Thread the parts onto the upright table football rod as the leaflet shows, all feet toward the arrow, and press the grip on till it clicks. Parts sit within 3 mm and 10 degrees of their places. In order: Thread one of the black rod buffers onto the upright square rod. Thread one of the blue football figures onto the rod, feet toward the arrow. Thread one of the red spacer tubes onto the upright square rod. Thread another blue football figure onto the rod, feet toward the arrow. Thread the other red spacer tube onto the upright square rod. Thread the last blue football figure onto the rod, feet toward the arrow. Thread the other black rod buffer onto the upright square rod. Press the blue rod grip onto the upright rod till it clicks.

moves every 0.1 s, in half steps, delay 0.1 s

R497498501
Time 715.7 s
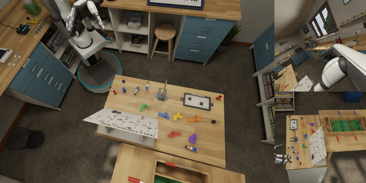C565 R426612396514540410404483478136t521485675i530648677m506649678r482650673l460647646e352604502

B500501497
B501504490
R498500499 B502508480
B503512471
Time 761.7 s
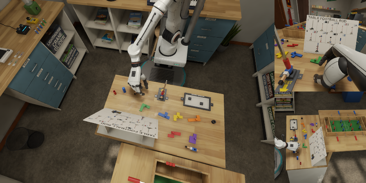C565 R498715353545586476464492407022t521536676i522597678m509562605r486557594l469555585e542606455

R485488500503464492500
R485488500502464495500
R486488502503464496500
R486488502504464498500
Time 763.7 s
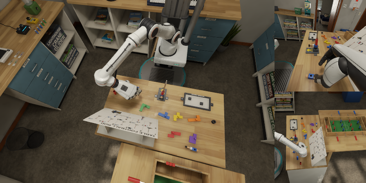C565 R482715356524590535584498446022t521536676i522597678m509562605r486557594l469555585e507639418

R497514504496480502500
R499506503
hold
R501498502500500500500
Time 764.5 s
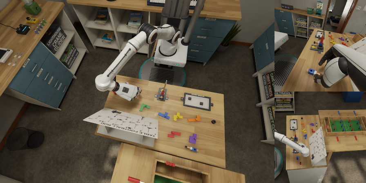C565 R482720357519591536591498458022t521536676i522597678m509562605r486557594l469555585e507640416

R515534524500496500500
R512530521500496500500
R508522516t500503500i500496500
R505516511t500503500
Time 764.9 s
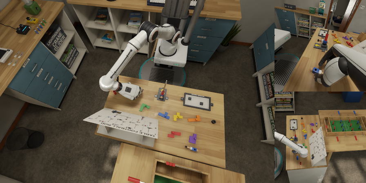C565 R484728362518591537592498460016t522541676i521593678m509562605r486557594l469555585e508638417

R503508507i500496500
R504504505t500503500i500496500
Rt500503500i500496500
R501498502i500496500
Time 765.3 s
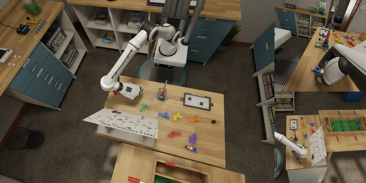C565 R484729362518591537592498460010t522544676i522589678m509562606r486557594l469555585e508638418

Rt499503500i500496500
Rt499503500i500496500
Rt500503500i501496500
Rt500503500i500496500
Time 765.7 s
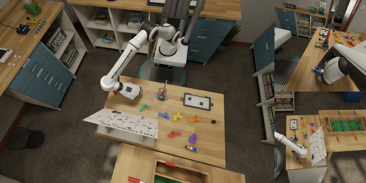C565 R484729362518591537592498460005t521547676i522585678m509562606r486557594l469555585e508638418

R503498501t500499500i500499500
R504498503t501504499i501495499m500500499r500500499l501500499
Rt501510497i502490496m500499495r500500496l501501496
Rt501515496i502487495
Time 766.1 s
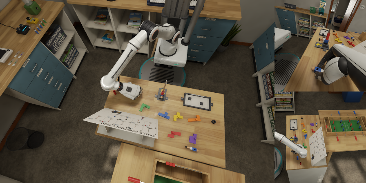C565 R485729362518591537592498460004t521547676i523583678m509562604r486557592l470555583e508638418

Rm500500495r500500496l501501496
R502496499500502500500t502515496i502488496m500500495r500500496l501501496
R510490493500510500500t502514496r500500496
R522484485500518500500m500500496r500501496l500501497
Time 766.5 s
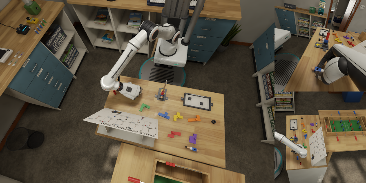C565 R485728361519591536590498457002t521549676i523582677m509562598r486557587l470557578e509637418

R535482475501526497500m500500496r499501496l500501497
R540486468501534497500
R541488465501536497500m500500496r499501496l500501497
R542488467500538496500m500500496l500501497
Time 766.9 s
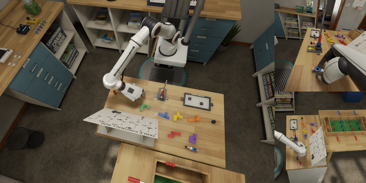C565 R494725354529590532578498437002t521549676i523582677m509562593r486558583l470558575e512632421

R539488466500538496500
R536488468498538496500m500501497r500502498
R534488469498538496500
R534486469498538496500
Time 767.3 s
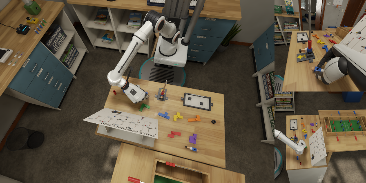C565 R502723346540589523557496418003t521549676i523582677m509563589r486560580l469559573e517626425

R531486472497536499500
R528486474497536499500
R524486476496538497500
R523484478496538497500
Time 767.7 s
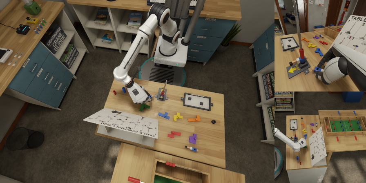C565 R509720339547588511532495405003t521549676i523582677m509563589r486560580l469559572e524619431

R520484482496538500500
R519484484496538502500t503514496m500501500r500501499
R516484488496536502500
R512484492495536503500
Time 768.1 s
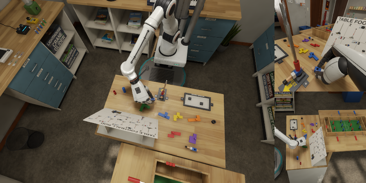C565 R513717334548588494500493400003t521549676i523582677m510564589r486561579l469559572e532612438

R509482496495538503500
R506480499495536504500
R504480505496536506500
R502480508494536507500
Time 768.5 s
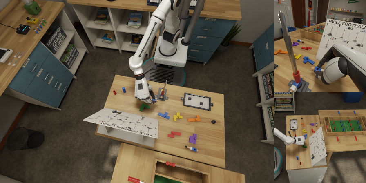C565 R513713333542588478473489404003t522549676i523582677m510564589r486561579l469559572e542607449

R499478512494536507500
R496478515495536509500
R493474519493534510500
R490472522494536511500
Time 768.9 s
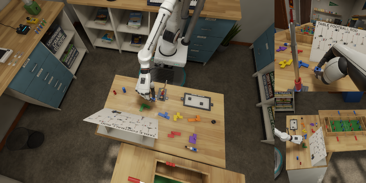C565 R511708336528589464448482416003t522549676i523582677m510564589r486561579l469559572e552604461

R487470524496536511500
R487466524496534511500
R485464525496532511500
R487464524496530511500
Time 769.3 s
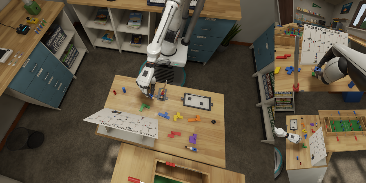C565 R508702340513589456432476431003t522549676i523582677m510564589r486561579l469559572e560604474

R486460522496528511500
R487456524497530508500
R489452525499532507500
R493448523498532505500
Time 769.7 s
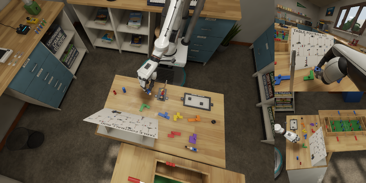C565 R504690346495588452418469452003t522549676i523582677m510564589r486561579l469559572e564606485

R496444520499530503500
R500444520500530500500
R507444519499530498500
R512442516498528496500
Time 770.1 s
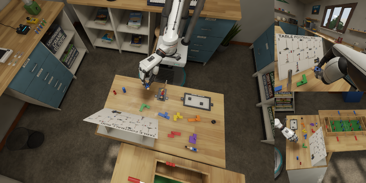C565 R504680351485587453409469471003t522549676i523582677m510564589r486561579l469559572e562607492

R518444514499526494500
R524446513500528491500
R533448513501526488500
R539450513500526487500
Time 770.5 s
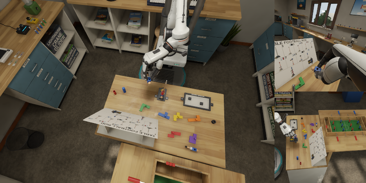C565 R510667356481588456403476494003t522549676i523582677m510564589r486561579l469559572e559607493

R544452510500526485500
R550454508501524482500
R558456506502524481500
R568458504501524479500t503514496
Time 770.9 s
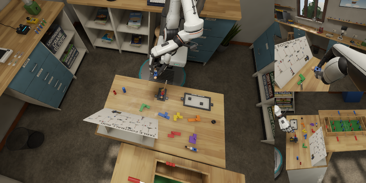C565 R522658358484590459402488514003t522549676i523582677m510564589r486561579l469559572e555606489

R568466495502522481500
R563474484501516484500
R544484482502508490500
R519490489502504495500
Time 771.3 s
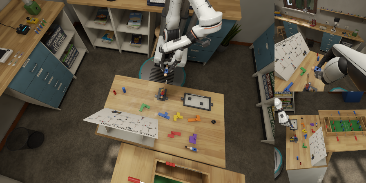C565 R534654357487591461403497524003t522549676i523582677m510564589r486561579l469559572e555605480

hold
hold
hold
hold
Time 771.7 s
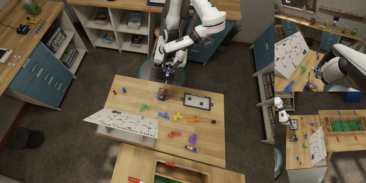C565 R534653356488592461403498525003t522549676i523582677m510564589r486561579l469559572e555604479

hold
R497500499
R497500497
Ri501489497
R498498501
hold
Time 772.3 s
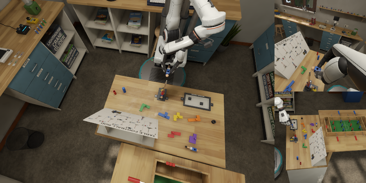C565 R534653356488592461403498525003t522549676i523583678m510564589r486561579l469559572e555604478

R499500498498498501500i502487496
R500502485498496501500
R502506471500494500500
R503508463502492499500
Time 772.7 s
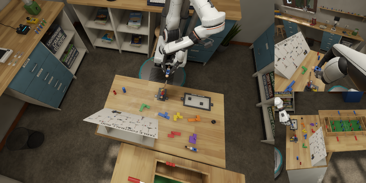C565 R534654352489591461402498522003t523550676i523584678m510564589r486561579l469559572e555604476

R502508466500492500500
R496512482
R491518495
R488520503
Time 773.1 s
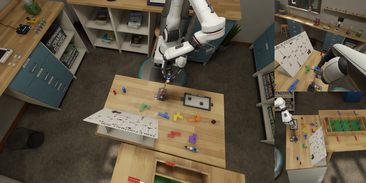C565 R534656347490592461402498519003t523550676i523584678m510564589r486561579l469559572e556604473

R489520505
R495518503
R501516502
R500510500
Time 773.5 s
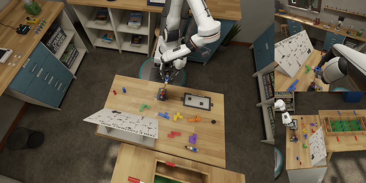C565 R533661348490591460402498519003t523550676i523584678m510564589r486561579l469559572e556604474

hold
hold
hold
R501510502500502500500t501512496i502486495
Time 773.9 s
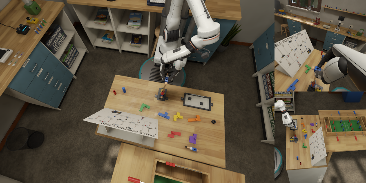C565 R533662348490591461402498519003t523550676i523584678m510564589r486561579l469559572e556604474

R501524502500506500500
R501534502
R500540500
R499552503
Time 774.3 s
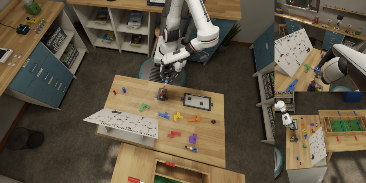C565 R533668348489591461402497521003t523549676i522583678m510564589r486561579l469559572e556604472

R498564501
R498574501
R499582503
R499582503
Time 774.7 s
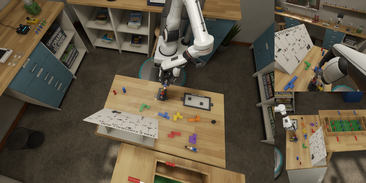C565 R533683348489591461402497521003t522549676i522583678m510564589r486561579l469559572e557604469

R499574503
R499554503
R499536503t500510497i501490497
R501520502t500503499i500497499
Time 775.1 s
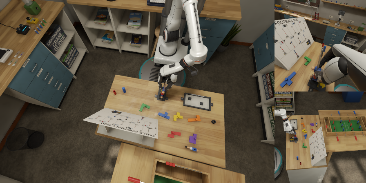C565 R533698348489591461402497521003t522549676i522583678m510564589r486561579l469559572e557604465

R500508500t500499500i500501500
R498502501t500499500i500501500
Rt501498500i500502500
Rt500498500i499502500
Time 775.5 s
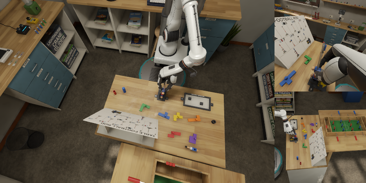C565 R533700348489591461402497521006t522547676i522585678m510564589r486561579l469559572e558604465

Rt500494500i499507500m500499502r500499502l500499502
Rt499490500i499511500m500501505l501497504
Rm499500507r500497509l501498507
Rm500496508r500498506l501499505
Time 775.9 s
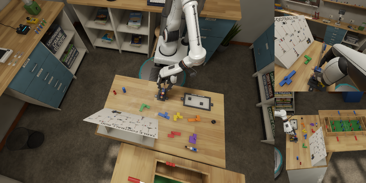C565 R533700348489591461402497521021t521538676i521595678m509564594r486559583l469556576e558604465

Ri500502500m499498509l500499503
R501492517m500501505r500500503l500500502
R506478541499498498500m499502505l500500502
R500462562497492497500m500500503r500500503l501500502
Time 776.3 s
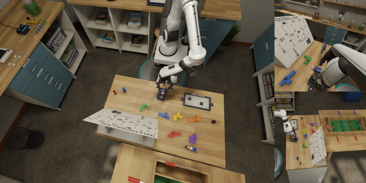C565 R533699350489591461402498521023t521536676i522598678m509563601r486558588l469556580e557604470

R487452568496482495500m500500503r500500503l501500502
R471450562495476494500m500500502l501500502
R453454542497470495500r499500503l500500503
R439462520498468496500
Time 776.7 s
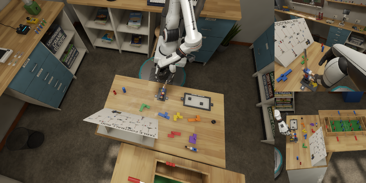C565 R530689363499590456400502506023t521536676i522598678m509562605r486558592l470556583e556608496

R431470508500472500500m500500501r500499502
R429478504501478502500
R427486503502484504500
R423494505503488503500
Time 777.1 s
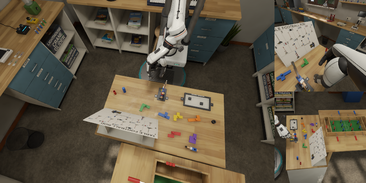C565 R514683365510590458401503483022t521536676i522598678m509562605r486557594l469556585e566611501

R423502505503490501500
R422506503503492501500
R422512503504494500500
R424514502504494500500
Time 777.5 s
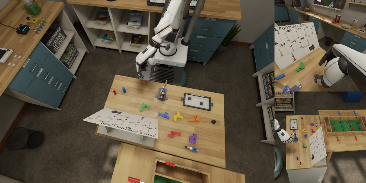C565 R497684366514591462403505475022t521536676i522598678m509562605r486557594l469556585e571608491

R424518502504494498500
R421520501503494497500
R421524501501494497500
R420526500499494498500
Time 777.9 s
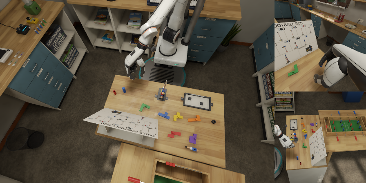C565 R483687367518592464405508470022t521536676i522598678m509562605r486557594l469556585e567605479

R418528499497496499500
R415530498496496500500
R415534498495496503500
R411538497494496505500
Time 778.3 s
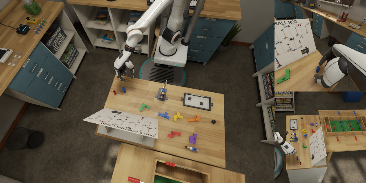C565 R462694366521591463407507465022t521536676i522598678m509562605r486557594l469556585e556604467

R411540497494498505500
R410546496494500507500
R412556495493500510500
R423562492493502510500
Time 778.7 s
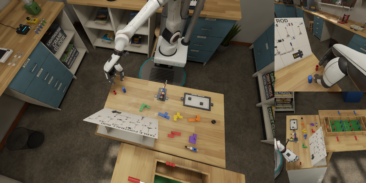C565 R442704366518590460408502462022t521536676i522598678m509562605r486557594l469556585e540606458

R449562486
R477550484498502505500
R493528490
hold
